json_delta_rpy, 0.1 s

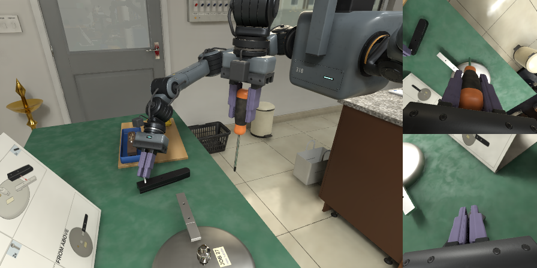R 740 27 59, 44 55 -71, 78 -63 0, 8. L 546 233 297, 5 0 -100, -50 87 -3, 30. Base. Camera 827 649 499, -36 -81 -45, -91 41 0

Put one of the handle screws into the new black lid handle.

{"right": {"position": {"x": -1.0, "y": -0.3, "z": -2.2}, "grip": 0.00}, "left": {"grip": 0.00}}
